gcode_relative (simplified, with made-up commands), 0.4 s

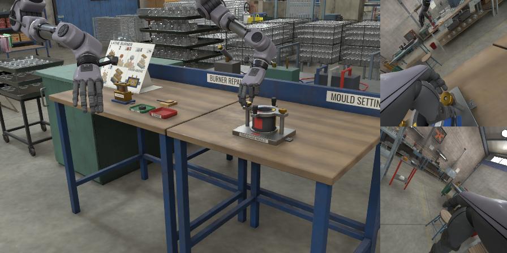R 282 -264 242, 26 -14 -95, 87 -40 30, 96, tips 15 -12 123, 26 105 124, 5 106 125, -16 106 122, -40 102 103. L 243 386 124, -1 0 -100, -23 97 0, 37, tips 17 -20 124, 23 -72 126, 5 -73 125, -12 -41 60, -27 -39 54. Base. Camera 1282 -689 552, -75 57 -33, 61 79 -4

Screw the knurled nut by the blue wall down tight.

T2 G91 G1 X0.0 Y0.0 Z0.0 A0.0 B0.0 C0.0 S38.0
T2 M100 (thumb) 0.0 -3.0 0.2
T2 M100 (ring) 0.4 0.0 3.9
T2 M100 (little) 0.3 1.0 3.9
